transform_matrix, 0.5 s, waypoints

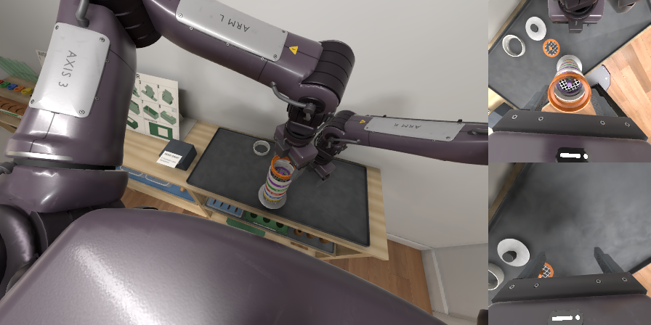R 518 -117 69, 0 0 -100, -64 -76 0, 95. L 403 -4 258, 0 0 -100, -71 -71 0, 80. Base. Camera 122 23 671, 50 19 -84, 35 -94 0
right matrix: 0.764 -0.645 0.001 0.518 -0.645 -0.764 0.003 -0.117 -0.001 -0.002 -1.000 0.069; gripper: 0.095
left matrix: 0.707 -0.707 -0.004 0.403 -0.707 -0.707 0.001 -0.004 -0.004 0.002 -1.000 0.258; gripper: 0.080
base: 0.000 0.000 0.000

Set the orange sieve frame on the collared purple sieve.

right matrix: 0.764 -0.645 -0.001 0.519 -0.645 -0.764 0.003 -0.117 -0.003 -0.002 -1.000 0.069; gripper: 0.053
left matrix: 0.707 -0.707 -0.004 0.403 -0.707 -0.707 -0.001 -0.002 -0.002 0.003 -1.000 0.236; gripper: 0.071
